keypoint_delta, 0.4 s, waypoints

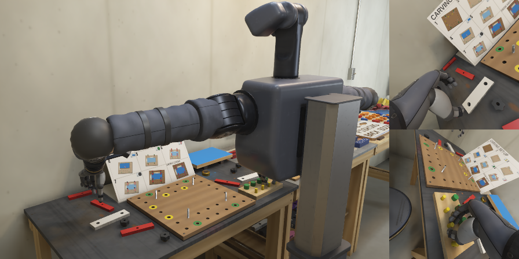R 330 604 1338, 0 100 0, -100 0 0, 16, tips 15 31 124, 24 61 125, 7 62 125, -10 40 66, -21 39 59. L -337 528 1059, 0 100 0, 45 0 -89, 51, tips 15 -14 124, 24 -80 125, 6 -80 125, -10 -40 66, -22 -39 59. Base. Camera 628, 0 26 96, 100 0 0

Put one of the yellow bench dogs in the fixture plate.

R500502500488500500512500500t500504500i500492500m500492500r500500500l500500500 L500500500502500496498500504t500500500i500500500m500500500r500500500l500500500 B500500500
